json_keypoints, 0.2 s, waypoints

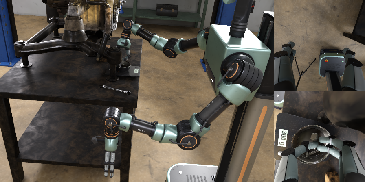R 585 -475 829, 17 33 -93, 93 24 26, 0, tips 0 -12 130, 12 7 131, -12 2 129. L 544 237 652, 0 0 -100, 0 -100 0, 126, tips 0 75 145, 12 -74 147, -12 -74 147. Camera 441 1117 1517, 1 -87 -49, -100 -5 6
{"right": {"points": [564.8, -514.7, 940.9, 576.1, -477.6, 826.9, 594.8, -472.8, 832.1], "thumb": [0.0, -11.6, 129.7], "index": [11.5, 7.1, 131.3], "middle": [-11.5, 2.4, 129.1]}, "left": {"points": [544.5, 237.2, 772.0, 544.3, 164.3, 651.9, 544.2, 310.4, 652.1], "thumb": [0.0, 75.2, 145.4], "index": [11.5, -74.1, 146.5], "middle": [-11.5, -74.1, 146.5]}}

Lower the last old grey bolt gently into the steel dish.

{"right": {"points": [565.3, -519.7, 931.4, 576.1, -479.2, 818.6, 594.2, -473.0, 824.3], "thumb": [0.0, -8.6, 127.7], "index": [11.5, 1.1, 127.4], "middle": [-11.5, 2.2, 129.3]}, "left": {"points": [544.5, 237.1, 772.0, 544.3, 164.3, 651.8, 544.2, 310.4, 652.1]}}
